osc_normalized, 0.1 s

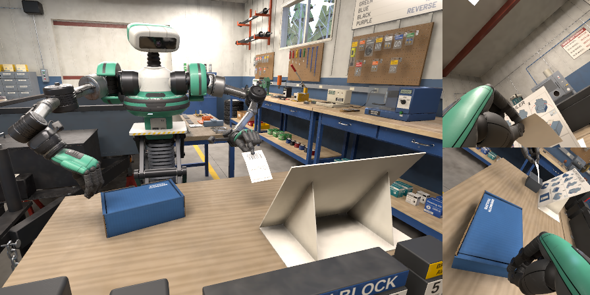R 604 -170 934, -7 0 -100, 3 100 0, 0, tips 15 42 124, 22 52 126, 4 52 125, -12 51 122, -28 53 109. L 526 340 991, 87 13 -48, -46 -11 -88, 0, tips 15 -42 123, 16 -53 125, 7 -45 63, -10 -43 56, -22 -42 51. Base. Camera 1296 75 1252, -94 19 -29, 20 98 0

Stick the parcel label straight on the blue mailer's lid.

[0.000, 0.000, 0.000, 0.000, 0.000, 0.000, 1.00, 0.000, 0.000, 0.000, 0.000, 0.000, 0.000, 0.000, 0.000, 0.000, 0.000, 0.000, 0.000, 0.000, 0.000, 0.000, 0.002, -0.154, -0.006, -0.001, -0.004, 0.006, 0.99, 0.000, 0.000, 0.000, 0.000, 0.000, 0.000, 0.000, 0.000, 0.000, 0.000, 0.000, 0.000, 0.000, 0.000, 0.000, 0.000, 0.000, 0.000]
